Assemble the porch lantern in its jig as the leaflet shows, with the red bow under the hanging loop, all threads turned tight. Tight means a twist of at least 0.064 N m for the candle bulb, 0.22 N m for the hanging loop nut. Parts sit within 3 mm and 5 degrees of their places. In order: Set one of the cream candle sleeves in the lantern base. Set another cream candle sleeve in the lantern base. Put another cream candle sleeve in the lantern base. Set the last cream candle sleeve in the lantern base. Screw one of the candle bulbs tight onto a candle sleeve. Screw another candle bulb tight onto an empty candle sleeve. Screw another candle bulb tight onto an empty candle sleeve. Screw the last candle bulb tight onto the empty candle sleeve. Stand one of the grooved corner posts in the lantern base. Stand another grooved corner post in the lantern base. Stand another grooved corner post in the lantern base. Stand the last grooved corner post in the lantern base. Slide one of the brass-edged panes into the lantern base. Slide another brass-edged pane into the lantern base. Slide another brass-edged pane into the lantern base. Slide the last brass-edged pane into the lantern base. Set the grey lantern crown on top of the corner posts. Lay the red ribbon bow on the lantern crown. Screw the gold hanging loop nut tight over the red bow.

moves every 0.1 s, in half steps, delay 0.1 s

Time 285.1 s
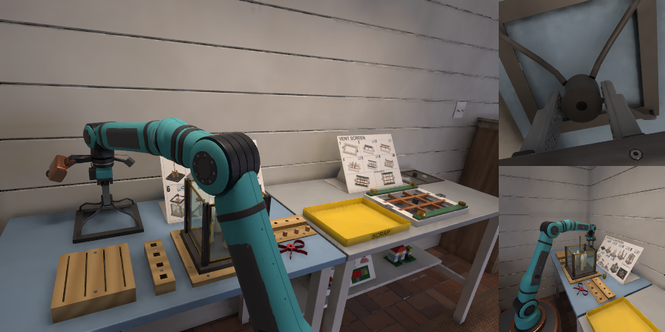C519 R384619478500600500545500411036

R504492500500500502490
R504470498500500500490
R510442495
R527408486
R546388477
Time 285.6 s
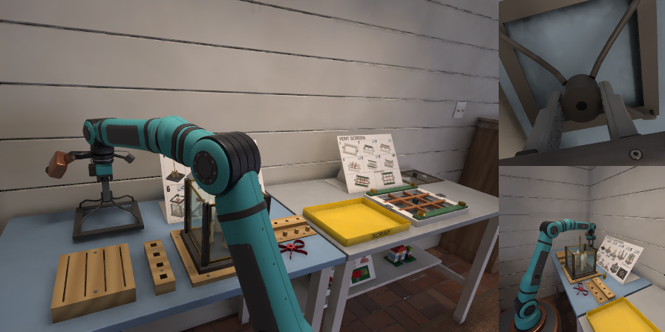C519 R385614477500600500545500411036

R564380467500500502500
R571378461
R573382461
R573382461
R573382461
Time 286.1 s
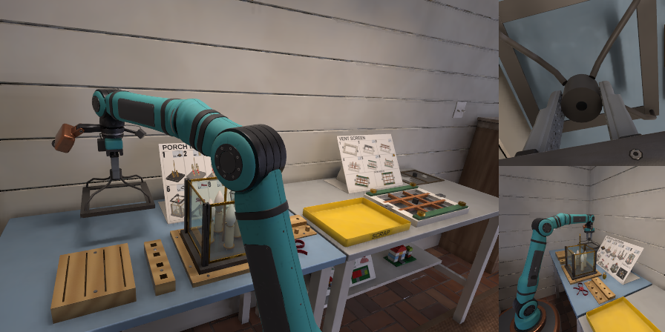C519 R399589470500600500545500411036

R573382459
R573382459
R575384461
R580386462
R586390464
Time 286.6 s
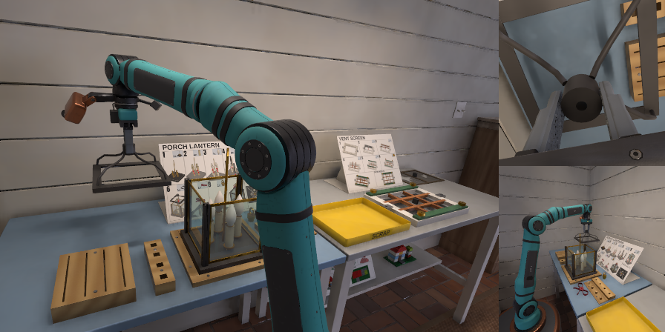C519 R414565461500600500545500411036

R592394466
R596398467
R602402471
R606408473
R610412474
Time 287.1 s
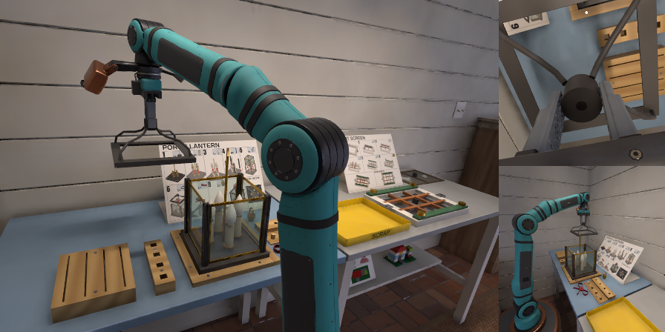C519 R434543454500600500545500411036

R617422476
R623436479
R631454485
R636476491
R640494494
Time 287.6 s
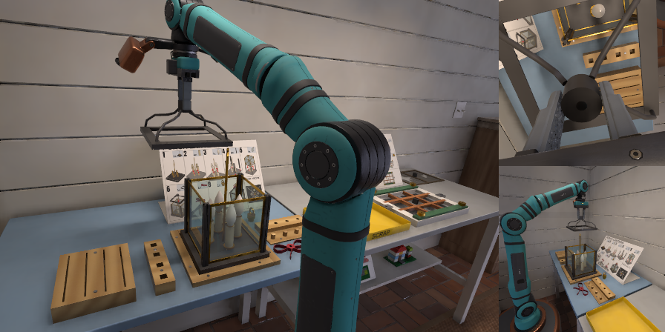C519 R460529450499600500545500411036

R638512498
R630528499
R598550501
R564570500
R528580500
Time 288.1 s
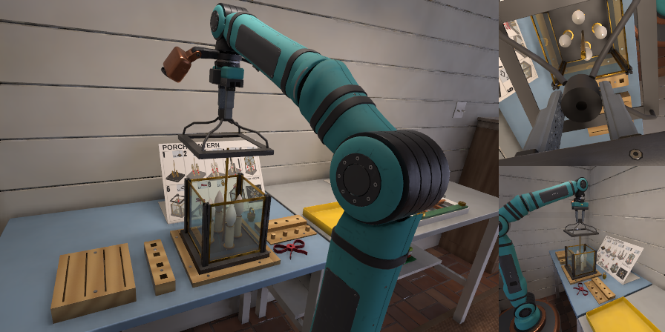C519 R487535449499600500545500411036

R512578499
R502564498
R502550498
R502528498
R502510498
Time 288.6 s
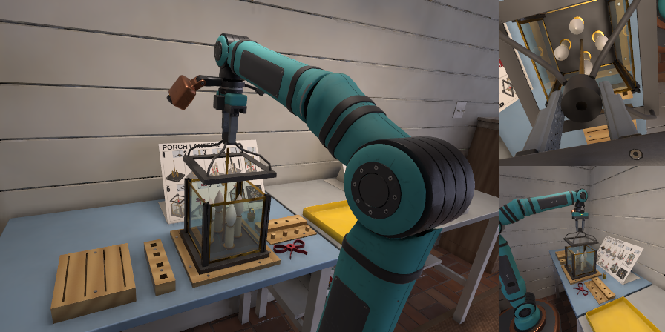C519 R489551449500600500545500411036

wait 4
R500496498
R500496496
hold
hold
hold
